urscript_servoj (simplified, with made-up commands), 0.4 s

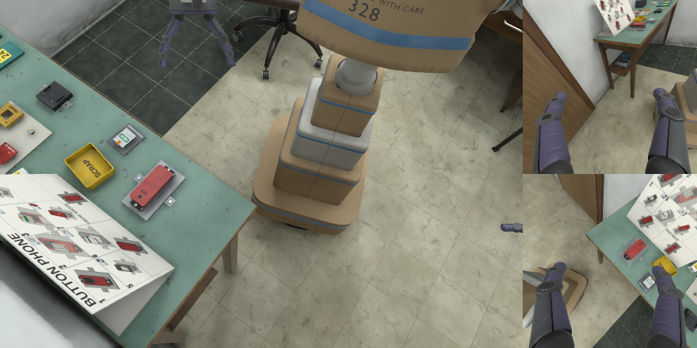R joints 16 147 -33 144 -6 8 -156, 317 -378 317, 57 20 -80, 42 -90 8, 126, tips 0 -74 146, 0 74 147. L joints 86 51 -109 39 -35 75 122, 516 392 213, 31 -84 -45, -95 -27 -15, 126, tips 0 75 146, 0 -74 147. Torso joints 553. Base. Camera 818 -140 951, -41 -5 -91, -27 96 7
right: servoj([0.2754, 2.5586, -0.5733, 2.5082, -0.0994, 0.1419, -2.7199])
right: rq_move(0)
right: set_thumb([0.000, -0.074, 0.146])
right: set_index([0.000, 0.074, 0.147])
left: servoj([1.5026, 0.8861, -1.8975, 0.6724, -0.6174, 1.3060, 2.1348])
left: rq_move(0)
left: set_thumb([0.000, 0.075, 0.146])
left: set_index([0.000, -0.074, 0.147])
set_torso([0.553])
set_base([0.000, 0.000, 0.0000])

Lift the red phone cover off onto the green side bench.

right: servoj([0.2858, 2.5630, -0.5785, 2.5162, -0.0995, 0.1422, -2.7204])
left: servoj([1.5045, 0.8927, -1.8962, 0.6815, -0.6207, 1.3042, 2.1307])
set_base([0.059, -0.049, -0.1134])
